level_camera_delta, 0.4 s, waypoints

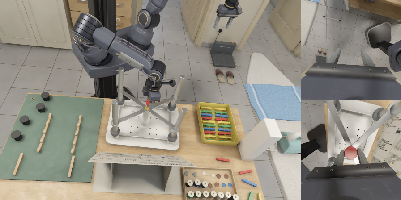R 107 850 638, 0 100 0, 22 0 -98, 40. L 505 680 1108, 0 100 0, -99 0 -13, 65. Base. Camera 1061, 10 79 61, 99 -13 0

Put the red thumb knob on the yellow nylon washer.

R491507497500500500485 L499500500500500500500 B500500500
